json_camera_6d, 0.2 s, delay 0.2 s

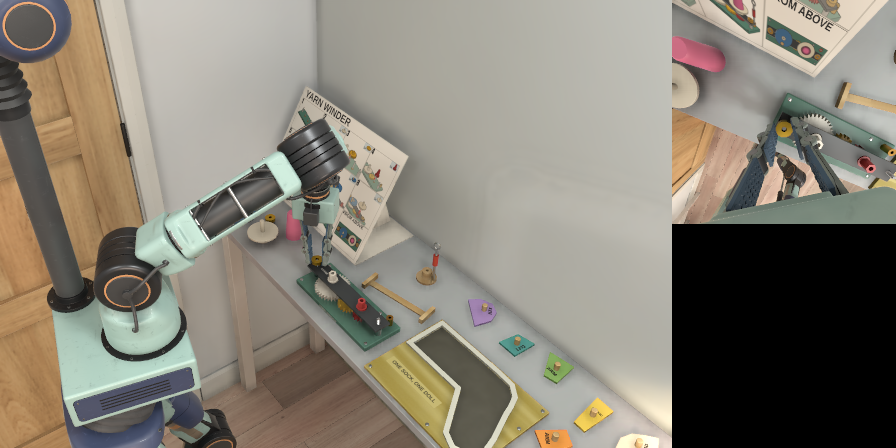R -44 72 1648, 0 77 64, 98 14 -17, 26. Base. Camera 1176, 0 -77 -63
{"arm": {"position": [-0.044, 0.072, 1.648], "rotation": [0.219, -0.620, 0.753, 0.976, 0.136, -0.171], "gripper": 0.026}, "base": [0.000, 0.000, 0.000]}

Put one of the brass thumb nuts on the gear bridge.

{"arm": {"position": [-0.045, 0.075, 1.647], "rotation": [0.874, -0.304, 0.379, 0.486, 0.555, -0.676], "gripper": 0.018}, "base": [0.000, 0.000, 0.000]}
